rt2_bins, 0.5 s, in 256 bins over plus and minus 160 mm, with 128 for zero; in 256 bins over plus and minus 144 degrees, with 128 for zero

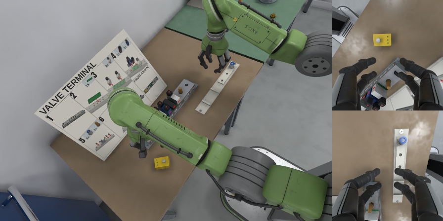R 489 -137 90, 1 0 -100, -100 -3 -1, 31, tips 19 -23 147, 18 23 146, -18 23 147, -18 -23 146. L 490 257 90, 0 -1 -100, 74 67 -1, 52, tips 19 34 147, 18 -34 146, -18 -34 147, -18 34 147. Base. Camera 228 330 699, 42 -28 -86, -77 -61 -18

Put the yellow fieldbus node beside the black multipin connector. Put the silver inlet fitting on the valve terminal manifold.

0 111 80 123 128 128 87 193 128 128 128 128 128 128 128 128 128 128 128 128 101 145 124 128 128 78 150 128 128 128 128 128 128 128 128 128 128 128 128 128 128 128
